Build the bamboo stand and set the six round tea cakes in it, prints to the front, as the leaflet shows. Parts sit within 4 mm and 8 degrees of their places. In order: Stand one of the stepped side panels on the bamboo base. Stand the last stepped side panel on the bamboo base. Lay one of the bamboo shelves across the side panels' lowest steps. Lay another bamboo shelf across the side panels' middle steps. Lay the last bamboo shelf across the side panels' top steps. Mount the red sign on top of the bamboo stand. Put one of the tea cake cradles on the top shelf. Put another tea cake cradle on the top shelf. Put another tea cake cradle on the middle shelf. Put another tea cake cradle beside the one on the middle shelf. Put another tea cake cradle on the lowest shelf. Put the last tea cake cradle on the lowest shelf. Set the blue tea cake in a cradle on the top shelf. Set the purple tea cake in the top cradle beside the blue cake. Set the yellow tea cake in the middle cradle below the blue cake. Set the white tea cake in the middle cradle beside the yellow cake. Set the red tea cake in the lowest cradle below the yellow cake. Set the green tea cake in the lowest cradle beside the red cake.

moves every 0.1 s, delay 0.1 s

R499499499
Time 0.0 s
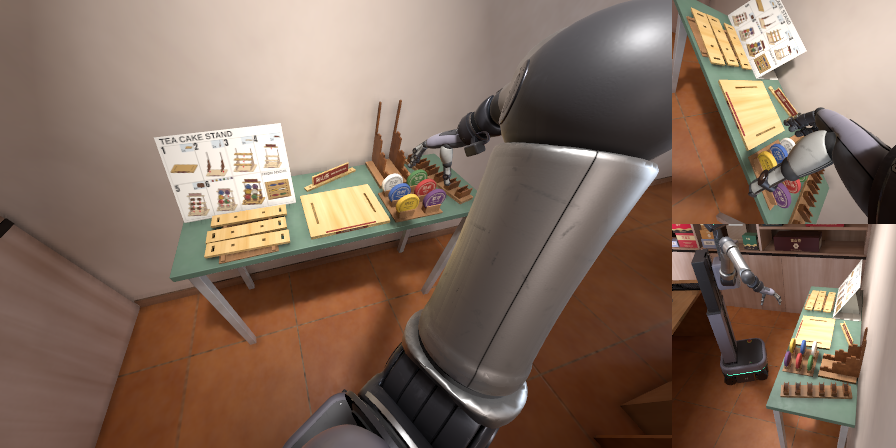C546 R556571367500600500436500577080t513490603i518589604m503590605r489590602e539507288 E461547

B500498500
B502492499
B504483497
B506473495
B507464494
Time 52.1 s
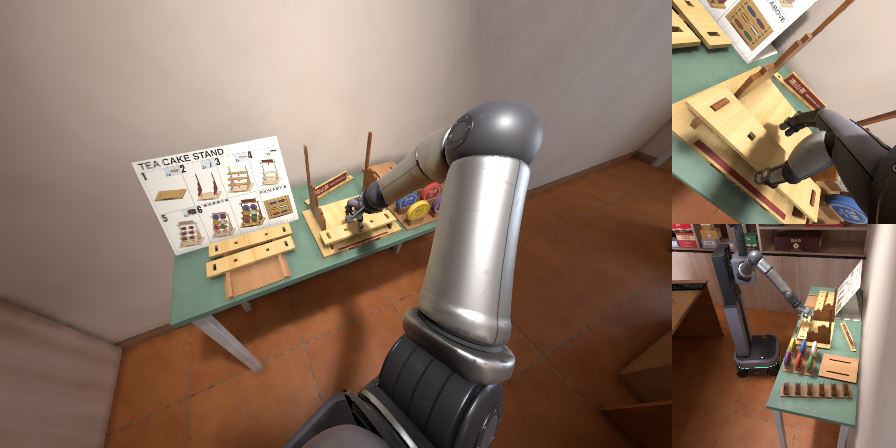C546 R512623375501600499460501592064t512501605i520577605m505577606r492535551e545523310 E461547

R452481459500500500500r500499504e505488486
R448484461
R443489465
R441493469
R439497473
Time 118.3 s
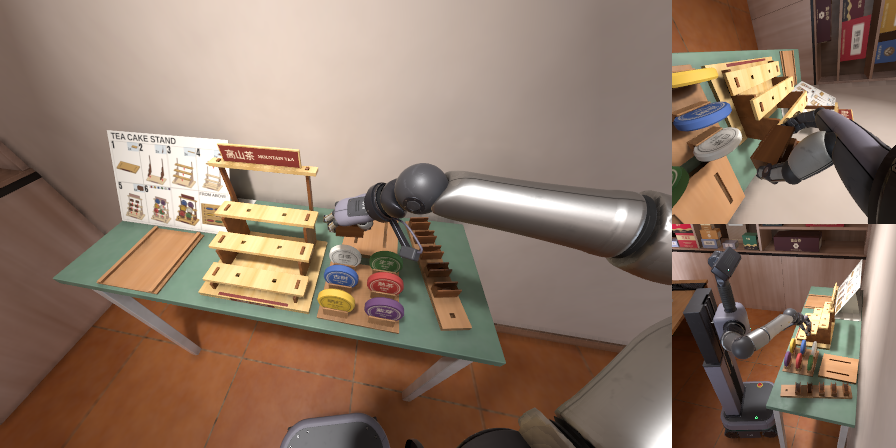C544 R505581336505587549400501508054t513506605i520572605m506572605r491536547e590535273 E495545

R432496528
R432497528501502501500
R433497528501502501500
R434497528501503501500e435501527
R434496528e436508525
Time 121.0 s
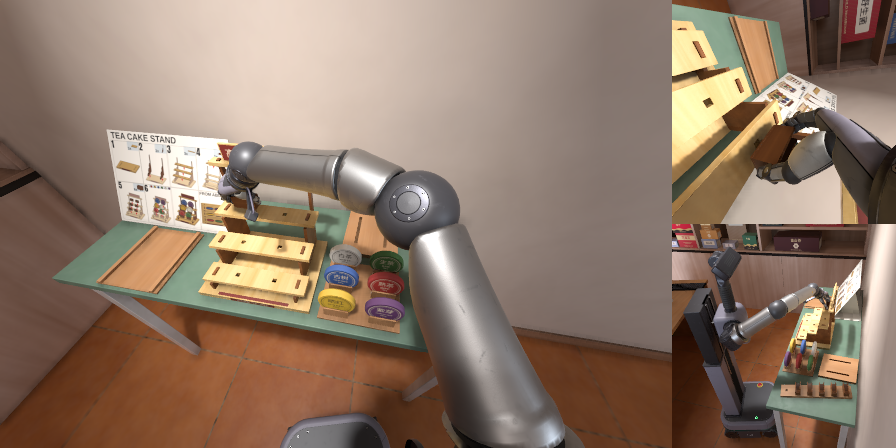C544 R442585363508587549401500517054t513506605i520572605m506572605r491536547e523537298 E495545

R500504498
R500505498
R500506499
R500506499
R500507499
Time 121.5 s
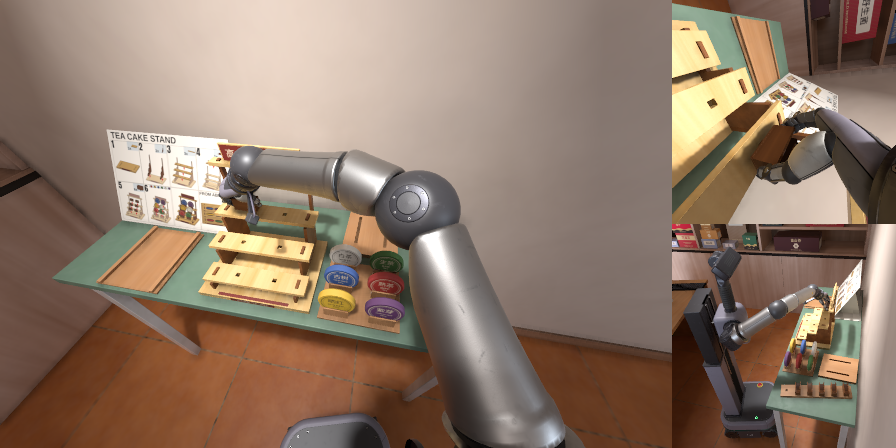C544 R442587362508587549401499517054t512506605i520572605m506572605r491536547e523537299 E495545

R500508499500499499500
hold
hold
R500500499500500500500
hold
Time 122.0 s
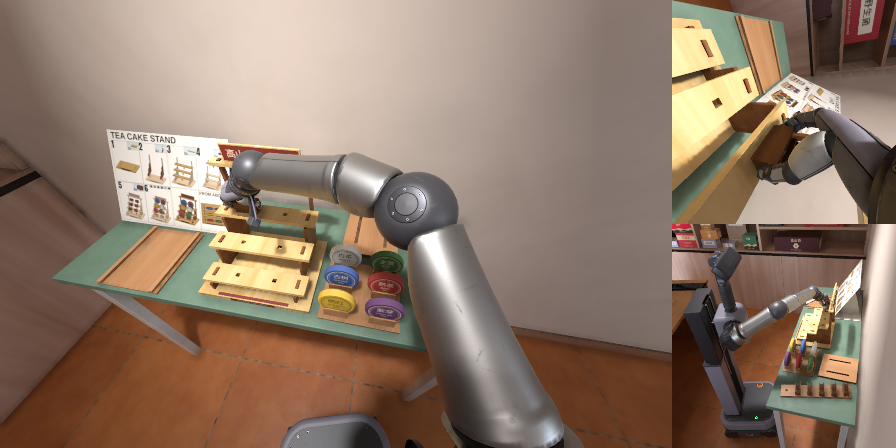C544 R442589362508587549401500516054t512506605i520572605m506572605r491536547e523538299 E495545

hold
hold
Rt503532494i498484499m499483497
R500499499t501513499i499494500m499493499
R500498499t500499500i500501500m500501500
Rt500498500i501502500m501502500
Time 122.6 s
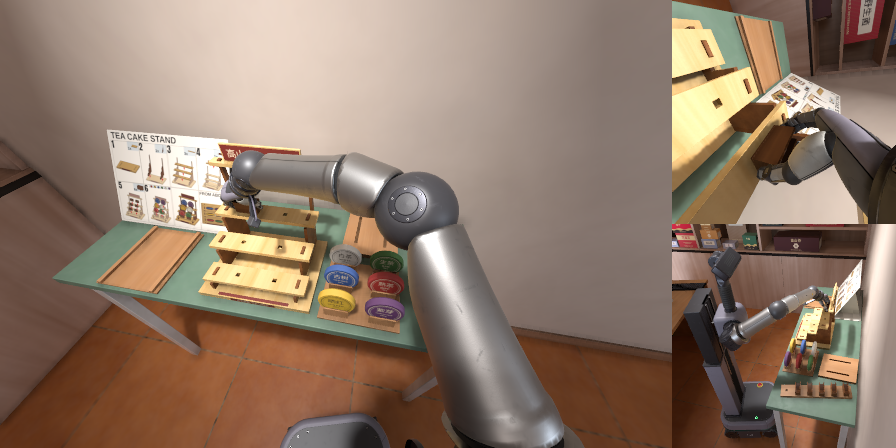C544 R442589362508587549401500516055t512505604i520573605m505573605r491536547e523538299 E495545

R499497500t500498500i501503500m501503500
R499495498t500497500i500504500m500504500
R498485491t500490499i500510500m500510500r500499503
R497475482i499508500m499510500r500499504
R496470466t501494500m499506500r500499504e507473485
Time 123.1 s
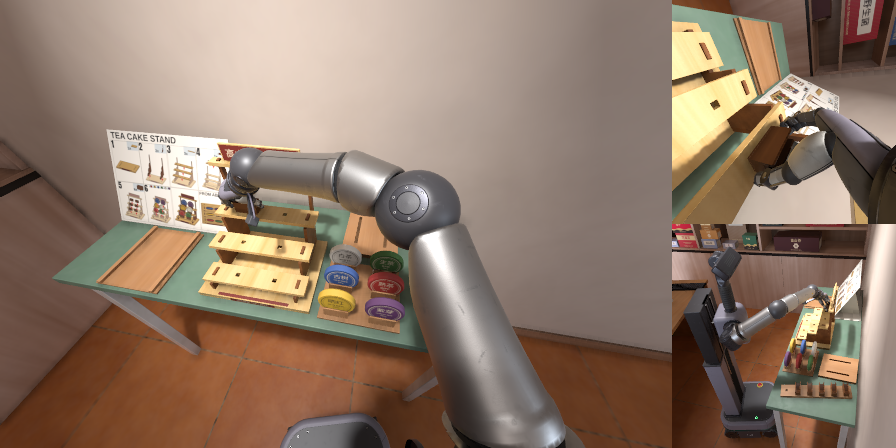C544 R442585360508587549401500516076t512495604i521584605m506583605r491535549e523535297 E495545

R498474453m499501500r500499505e511466480
R514483452500499500500
R534491459t500501500r500499503
R553499470500498500500
R563505478500498500500
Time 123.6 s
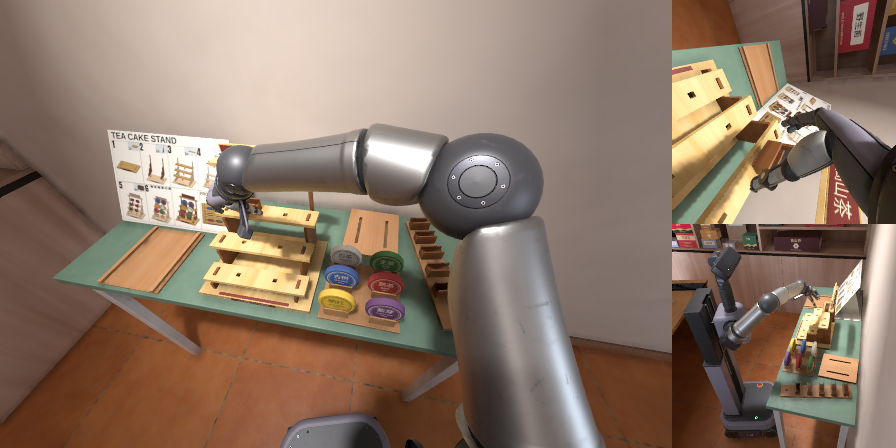C544 R448578345508586550401500516078t513494604i520584605m505585605r491534555e531524291 E495545

R567510482499497500500e561490485
R567513484499497500500e563497486
R567514485499497499500e563504485
R566514485500497499500e562508483
R566514485e563514481
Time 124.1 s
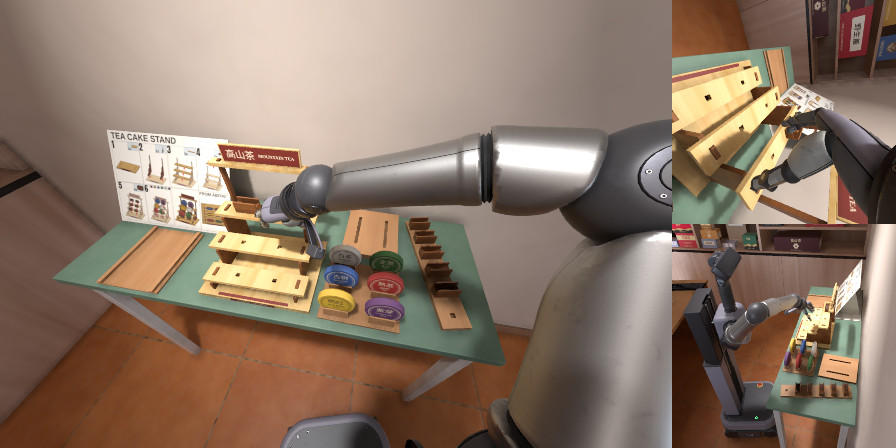C544 R476582337505586550401500512078t513494604i520584605m505585605r491533555e556518283 E495545

R565514485500498500500e565521479
R566515485499497500500
R565515485
R566514485499497499500
R565514485e561557462
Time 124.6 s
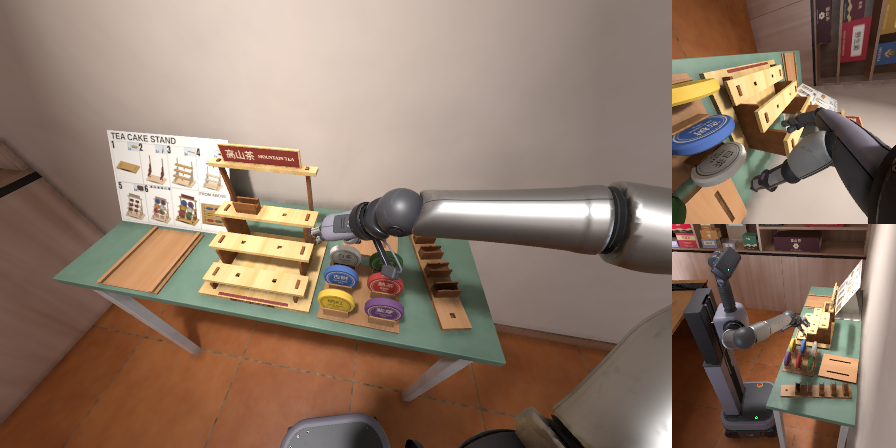C544 R507589331503587550400499507078t513494604i520584605m505585605r491533555e589532271 E495545

R564514485500497499500e558575460
R564515485e549590458
R565515485500497499500
R566515486499498499500e523593452
R566516485499497499500e509583452
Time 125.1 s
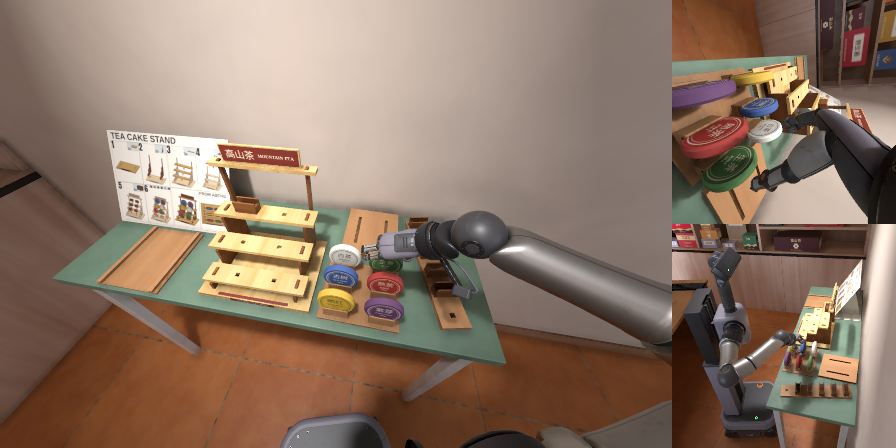C544 R531595325501586551400499504078t513494604i520584605m505585605r491533555e606559257 E495545

R565518486499498499500
R562521487499498499500
R558524488499498499500
R551529489
R545532490499498499500
